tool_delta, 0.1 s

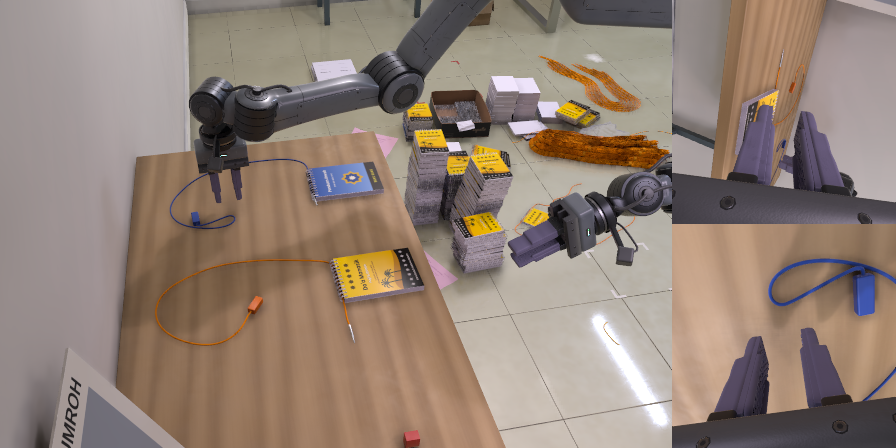R -224 792 1007, 0 100 0, -97 0 -25, 30. L 292 720 754, -90 34 -28, -33 -94 -10, 20. Base. Camera 830, -1 66 75, 100 1 0

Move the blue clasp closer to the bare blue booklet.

R518537499500500498500 L500500500500500500500 B500500500
